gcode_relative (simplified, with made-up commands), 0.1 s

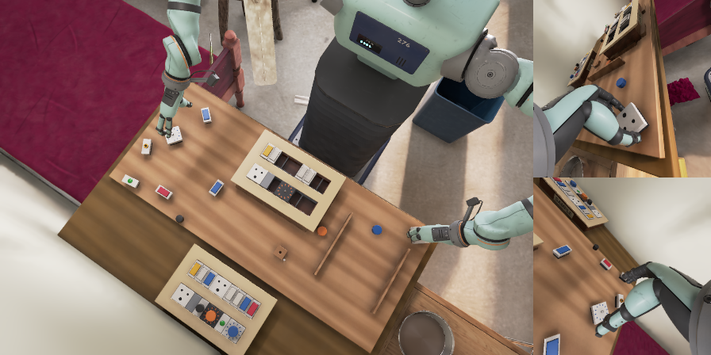R 508 -350 173, 0 0 -100, 100 0 0, 81, tips 13 -10 103, 18 89 104, 3 90 105. L 389 347 45, 0 0 -100, -61 79 0, 29, tips 13 -8 105, 12 -64 105, 5 -37 63. Base. Camera 708 57 1107, -20 -13 -97, -55 83 0

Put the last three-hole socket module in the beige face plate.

T2 G91 G1 X0.1 Y-0.1 Z0.8 A0.0 B0.0 C0.0 S12.2
T2 M100 (thumb) 0.5 -4.3 -0.5
T2 M100 (index) 1.0 3.7 -1.0
T2 M100 (middle) 0.0 0.0 -1.0
